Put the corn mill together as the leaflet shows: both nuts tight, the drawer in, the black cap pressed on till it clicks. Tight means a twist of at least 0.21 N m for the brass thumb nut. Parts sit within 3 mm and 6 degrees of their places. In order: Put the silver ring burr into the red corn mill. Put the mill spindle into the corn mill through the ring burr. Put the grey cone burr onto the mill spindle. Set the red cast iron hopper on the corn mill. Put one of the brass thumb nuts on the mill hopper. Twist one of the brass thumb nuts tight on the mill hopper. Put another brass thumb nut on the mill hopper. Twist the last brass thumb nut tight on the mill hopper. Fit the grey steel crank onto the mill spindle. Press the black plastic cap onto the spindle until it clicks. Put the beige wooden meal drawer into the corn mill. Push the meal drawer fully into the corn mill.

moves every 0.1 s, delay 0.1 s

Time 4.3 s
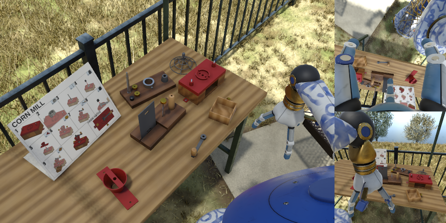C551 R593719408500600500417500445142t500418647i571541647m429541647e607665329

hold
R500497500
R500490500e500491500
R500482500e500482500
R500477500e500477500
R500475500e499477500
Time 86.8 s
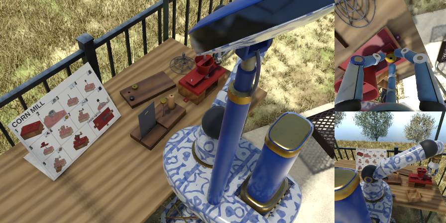C551 R562772562498600499596501471031t500477645i525505646m484515645e584685488

R492451498500497499500i501506500m494500501
R483451496499498500500t500498501i500504500
R472456493499497500500
R461467491500496500500m499500500
R452482489500495500500
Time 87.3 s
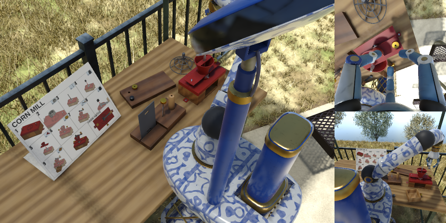C551 R553746559500600500598500481046t500469647i527515646m473516647e577673483

R449497487499495500500
R448507487499494500500
R448513488500494501500
R448516488500494501500
R449517487500495500500
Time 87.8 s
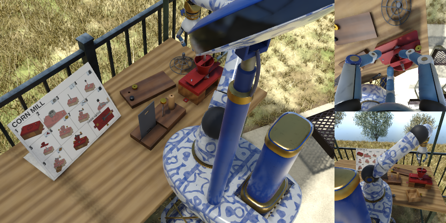C551 R528747554501600500600499490047t500469647i527515646m473516647e569671486

R449517488500495500500
R449517487500494501500
R450517488500494501500
R450517488500495501500
R449517487500495501500
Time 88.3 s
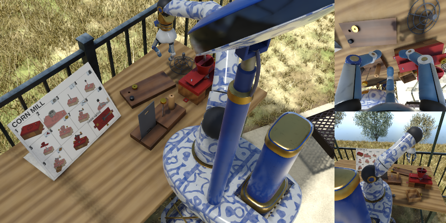C551 R501756547501600499600499501047t500469647i527515646m473516647e556675492

R449517487500494500500
R451520488501494500500
R455525489501495501500
R460533490501496501500
R468541492500496500500
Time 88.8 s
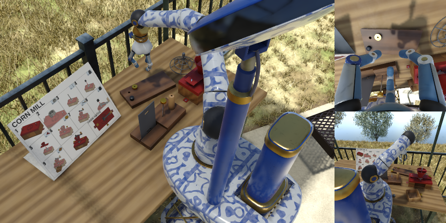C551 R472768541501600499599499511047t500469647i527515646m473516647e535686498

R478547494
R488544497501499501500
R495534499501499501500
R499521499
R501509500
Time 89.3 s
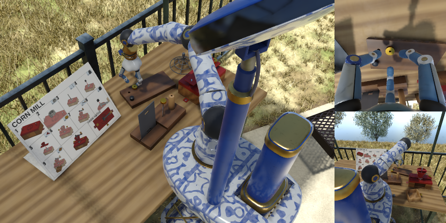C551 R464790539501600499599499515047t500469647i527515646m473516647e527697501

hold
hold
hold
R499505500t500505500i496498500m504497500
R499511500
